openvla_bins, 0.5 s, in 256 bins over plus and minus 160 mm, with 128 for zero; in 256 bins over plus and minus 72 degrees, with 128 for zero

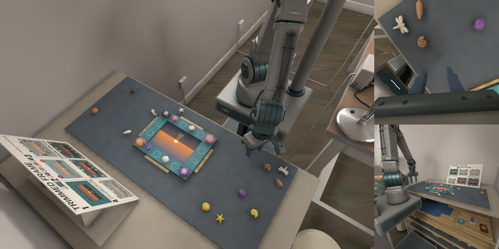R 242 95 869, 4 58 81, -86 43 -27, 39. Base. Camera 864, -4 -58 -82

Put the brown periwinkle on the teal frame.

168 155 124 128 130 129 90 128 128 128
